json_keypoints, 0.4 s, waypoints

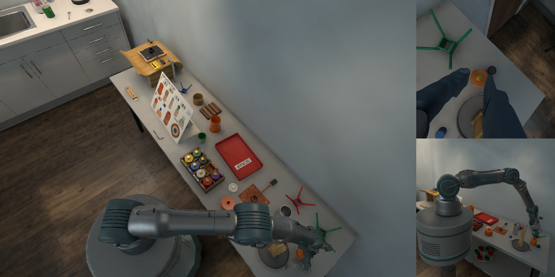R 392 -681 962, 7 -39 -92, -99 -16 0, 33. Base. Camera 68 -293 2090, 45 27 -85, 55 -84 2
{"arm": {"points": [384.3, -635.0, 1071.9, 418.1, -677.2, 961.6, 366.2, -685.7, 961.5]}, "base": [0.0, 0.0, 0.000]}

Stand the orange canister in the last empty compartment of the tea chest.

{"arm": {"points": [388.4, -651.5, 1015.7, 421.8, -693.7, 905.4, 370.7, -702.2, 905.3]}, "base": [-0.1, -0.1, 0.000]}
